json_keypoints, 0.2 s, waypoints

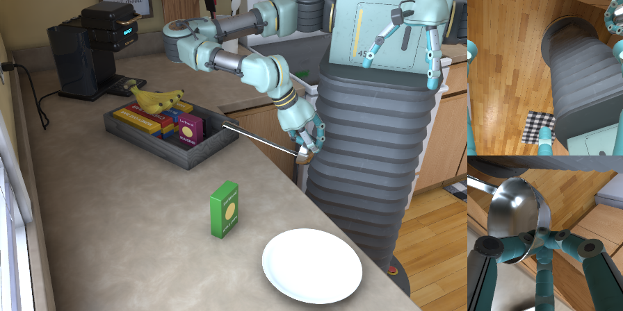R 315 -120 95, -18 51 -84, 28 85 45, 0, tips 0 -11 145, 5 2 145, -5 2 145. L 372 51 353, 0 0 -100, 0 -100 0, 142, tips 0 82 147, 71 -41 147, -71 -41 147. Camera 1266 -15 669, -79 -27 -54, -33 94 0
{"right": {"points": [337.3, -181.7, 195.8, 312.5, -128.9, 90.5, 318.2, -112.0, 99.5], "thumb": [0.0, -10.6, 144.9], "index": [4.7, 2.0, 144.6], "middle": [-5.0, 2.0, 144.7]}, "left": {"points": [372.5, 50.8, 473.3, 372.3, -29.9, 353.1, 372.3, 132.2, 353.6], "thumb": [0.0, 82.0, 146.6], "index": [71.1, -41.1, 146.5], "middle": [-71.1, -41.1, 146.5]}}

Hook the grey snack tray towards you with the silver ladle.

{"right": {"points": [357.1, -132.8, 198.0, 328.0, -97.2, 83.8, 340.7, -50.1, 108.3], "thumb": [0.0, 15.3, 127.7], "index": [-25.9, -14.9, 113.9], "middle": [26.0, -15.0, 114.7]}, "left": {"points": [372.9, 52.5, 472.9, 372.9, -28.5, 352.8, 372.8, 133.6, 353.0]}}
